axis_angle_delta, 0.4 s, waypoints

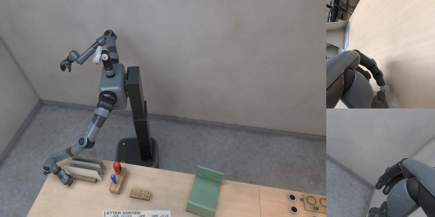R 558 -420 337, 13 -4 -99, 96 -25 14, 36, tips 17 20 124, 26 73 125, 6 73 124, -15 73 121. L 425 518 22, -37 -31 -88, 50 -86 9, 2, tips 17 -31 108, 25 -55 110, 6 -44 65, -13 -42 58. Base. Camera -316 1322 1778, 0 -64 -77, -100 4 -4

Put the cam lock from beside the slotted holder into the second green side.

right position: 0.0 0.0 0.0
left position: 1.2 1.0 6.2; rotation: -0.93 0.00 0.36 0.1; gripper: 0.0; thumb: 0.2 -0.7 -0.3; index: 0.0 0.5 -0.3; middle: 0.0 0.0 0.0; ring: 0.0 0.0 0.0
